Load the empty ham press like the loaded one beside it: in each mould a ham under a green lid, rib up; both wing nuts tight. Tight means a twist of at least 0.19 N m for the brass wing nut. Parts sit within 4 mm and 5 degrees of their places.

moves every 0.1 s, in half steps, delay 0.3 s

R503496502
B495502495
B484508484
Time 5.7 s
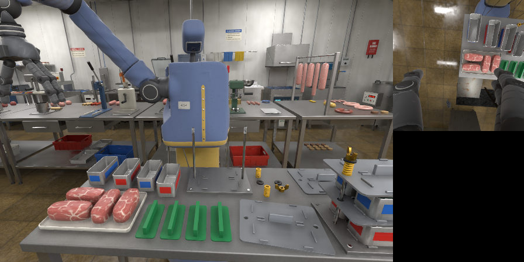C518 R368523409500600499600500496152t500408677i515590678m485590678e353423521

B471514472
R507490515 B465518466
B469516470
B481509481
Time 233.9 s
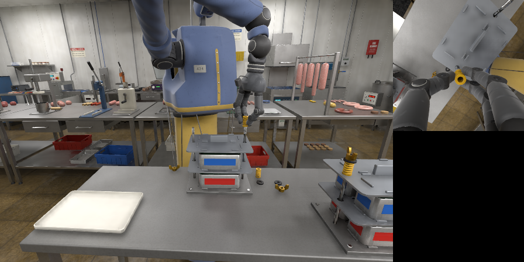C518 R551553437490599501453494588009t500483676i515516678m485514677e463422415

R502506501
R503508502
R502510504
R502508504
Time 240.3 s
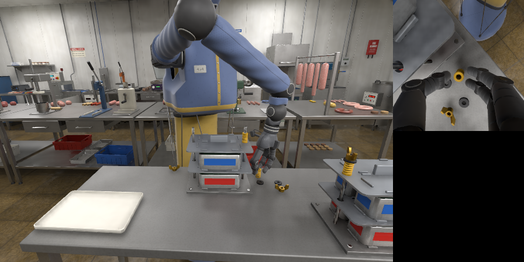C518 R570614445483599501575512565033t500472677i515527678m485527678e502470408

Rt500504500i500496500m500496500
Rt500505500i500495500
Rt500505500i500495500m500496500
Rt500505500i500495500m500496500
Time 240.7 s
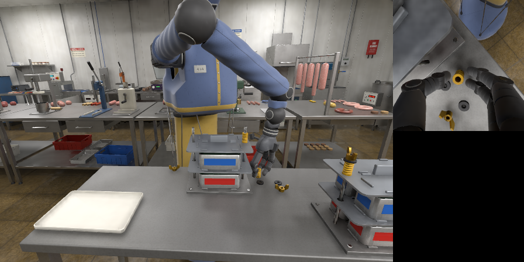C518 R570615446483599501575512565032t500472677i515527678m485527678e502471408

Rt500505500i500495500m500496500
Rt500505500i500495500m500496500
Rt500505500i500495500m500496500
Rt500501500i500499500m500496500
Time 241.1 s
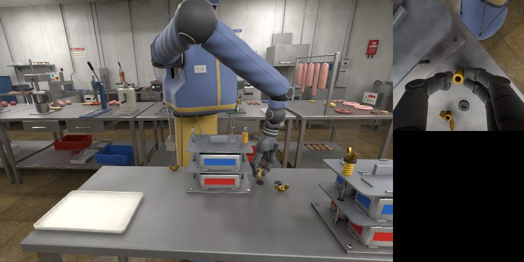C518 R570615445483599501575512565020t500478677i515521678m485522678e502471408

Rt500499500m500496501
Rm500495500
Rm500495500
Rm500494500
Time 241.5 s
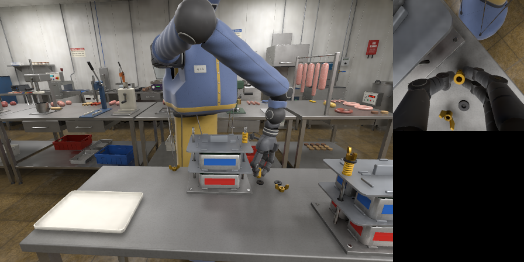C518 R570615445483599501575512565014t500481677i515518679m485517678e502471408

Rm500494500
Rt500504499i500497499m500498499
Rt500507498i500496499m500498498
Rm500499498
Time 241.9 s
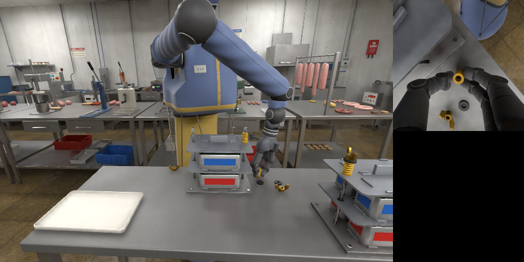C518 R570615445483599501575512565013t500479677i515518678m485513679e502471408

Ri500496498m500497498
Rt500505498i500495498
hold
R503494502
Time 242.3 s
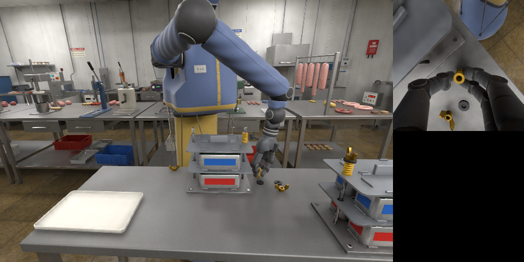C518 R570615445483599501575512565011t500482677i515517678m485513678e502471408

R505472504e500478503
R505444504499502502500e495456504
R510414507e491440506
R514396511e490434507
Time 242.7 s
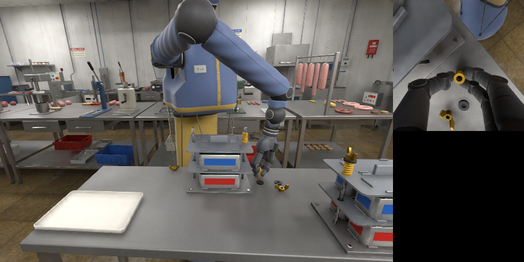C518 R570615445483599501575512565010t500482677i515517678m485512678e502471408

R517388510500500500500t500506498i500494498m500496499e487426510
R517388510m500495498e488426513
R508388509t500507497i500493498e478424513
R497386508500498500500e466424512
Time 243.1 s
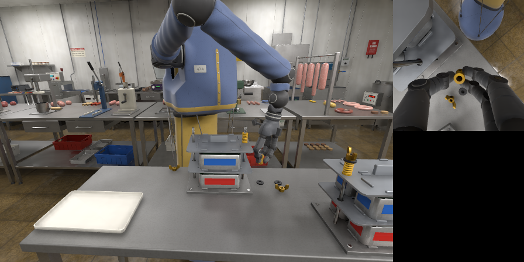C518 R573593447484599500575512565010t500482676i515517678m485512678e500455411

R475390504e448428509
R456394500501498498500e430430508
R440406498
R425416494
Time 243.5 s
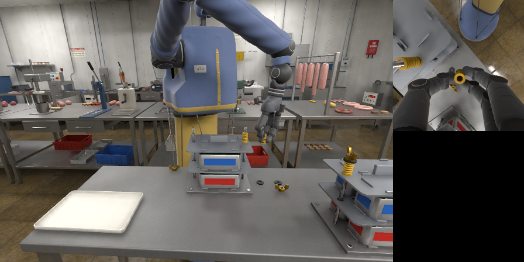C518 R572570448484599500575512565010t500483676i515517678m485512678e493438413

R416426493502500501500
R412434492502498501500e391458506
R404444492500498500500e386464510
R398456490500498500500e379466515
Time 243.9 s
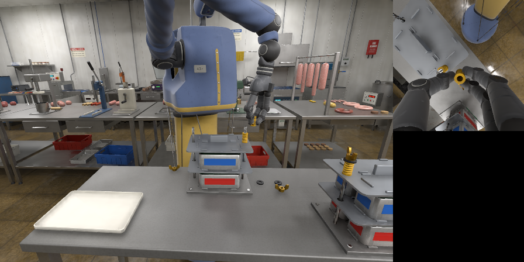C518 R556552446486599500575510566010t500482676i515517678m485512678e473426415

R393470486e383446533
R392482485502500501500e392426552
R391498486500500500500e391452544
R393510486500498500500e387498521
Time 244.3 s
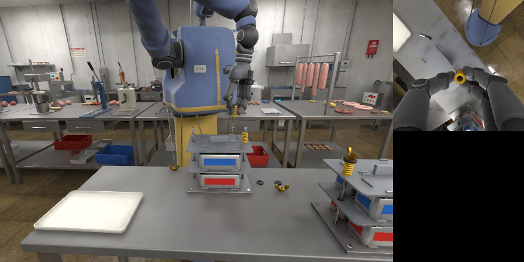C518 R538543444487599500574510567010t500483676i515517678m485512678e454420417

R397522484t500505499m500497499e390526508
R407530484t500504499i500494498e402532505
R433534490500500500500e432532502
R461530496t500506497i500493497m500496498
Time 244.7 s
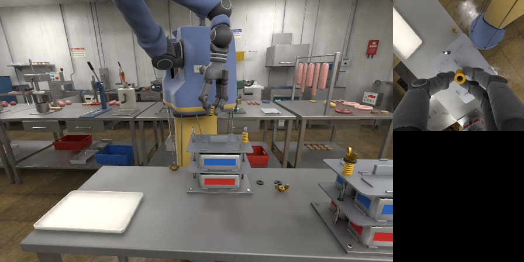C518 R514543440488599500573509568010t500482676i515517678m485512678e431410425

R484518501t500507497
R498504503t500504498i500495498m500498499
Rt500504499
hold
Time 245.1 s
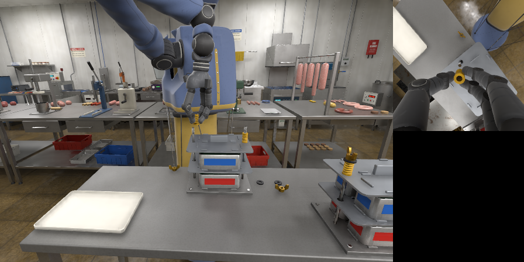C518 R501551438489599500573508568010t500482676i515517678m485512677e415417425

R499498504
R494500508503500500500
R488502513
R488504513504500498500
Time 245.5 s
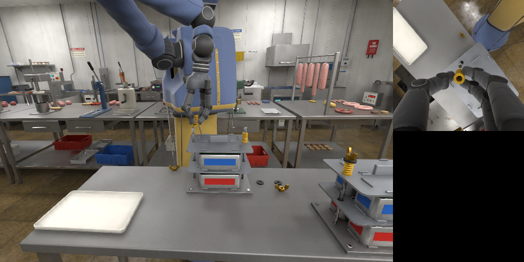C518 R501551438488599500573509568010t500482676i515517678m485512677e415417426

R489506512
R494504508
hold
hold
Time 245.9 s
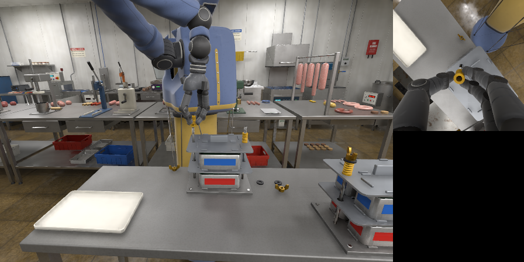C518 R498552440489599503573506568010t500482676i515517678m485512677e411419426

hold
R502496504501502498500
R500498503
R500500503
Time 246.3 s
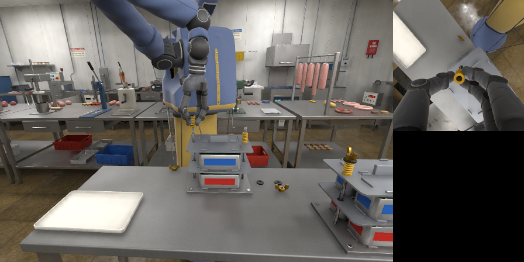C518 R498553440489599503573506568010t500482676i515517678m485512677e411419426

R502504504
R503506502
R503508502
R502510504
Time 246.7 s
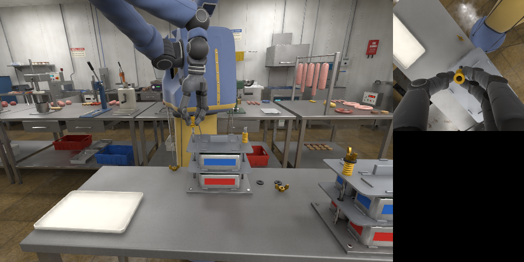C518 R498553440490599503574505567010t500482676i515517678m485512677e410420426

R502508504
hold
hold
R502500504
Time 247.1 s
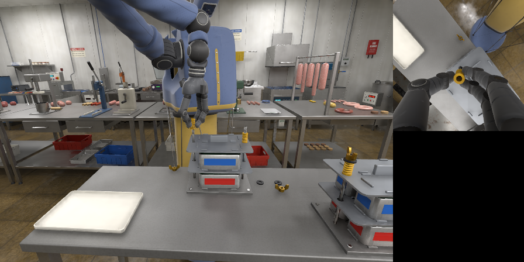C518 R498555440490599503574505567010t500482676i515517678m485512677e410422425

R502518504
R502536501
R502546501
R500546503e501534481
R502540504e502528484
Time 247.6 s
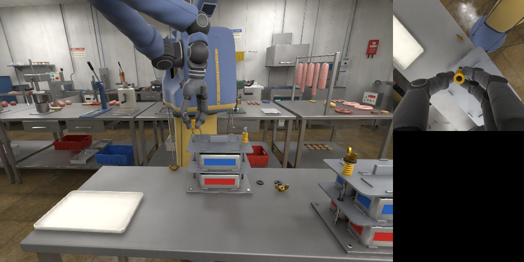C518 R498557440490599503574505567010t500482676i515517678m485512677e411423424

R502530504498500499500t500506498m500496499e498524489
R502516504
Rt500505498i500496499m500497499
hold
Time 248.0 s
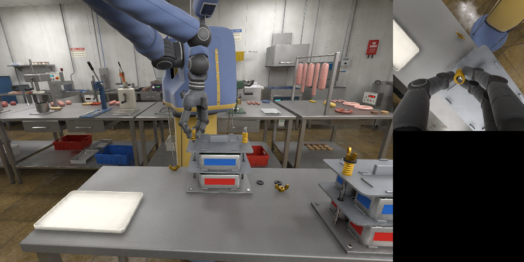C518 R498568440490599504574505567010t500482676i515517678m485512678e414431419

hold
Rt500503499i500496499
R500496503t500501500i500499500m500499500
R500492503t500499500i500501500m500501500
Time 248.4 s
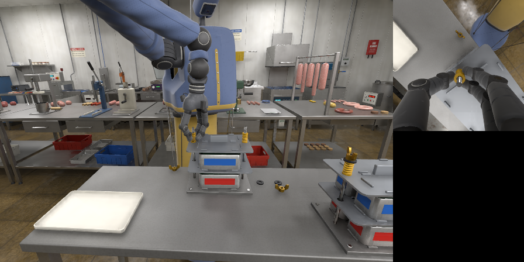C518 R498569440491600503574505567010t500482676i515517678m485512678e414431418

R502488504t500498500i500502500m500502500
R503474502t500497500i500503500m500503500
R503460502t500496500i500504500m500505500
R502454504t500492500i500508500m500513500
